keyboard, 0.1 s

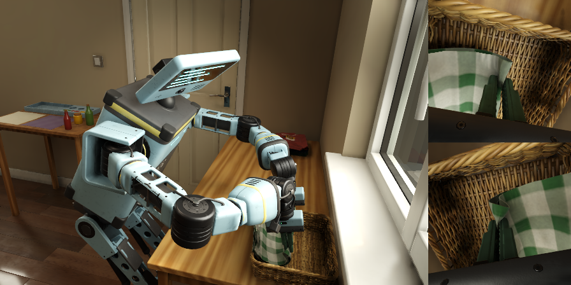R 254 656 781, 24 97 -6, -94 25 24, 3. L 295 655 922, 24 97 -6, 93 -25 -26, 9. Base. Camera 1508, 1 37 93, 100 -3 0

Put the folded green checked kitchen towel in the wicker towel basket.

R> d5 f5 s2 x3 L> d5 f5 s2 x4
